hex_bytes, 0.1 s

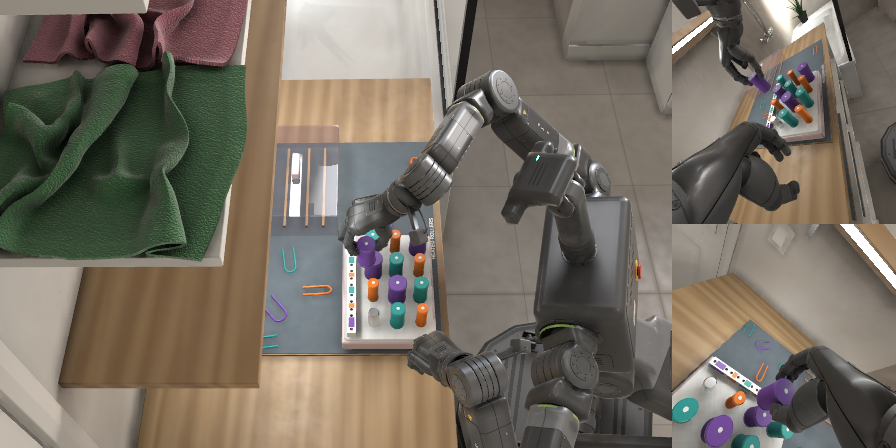R 20 1286 797, 0 100 1, -100 0 -1, 29, tips 15 25 124, 24 68 125, 7 69 126, -10 43 55, -22 42 51. L 142 1325 558, -2 100 0, 49 1 -87, 36, tips 15 -21 124, 24 -72 125, 6 -72 126, -10 -40 66, -21 -39 59. Base. Camera 2328, -3 83 55, 100 3 0

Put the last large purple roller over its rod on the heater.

8DE81381F8037F75FFDA38008008008008008008008008008008008008008008008008008008008008009FE800800800800800800800800800800800800800800800800800800
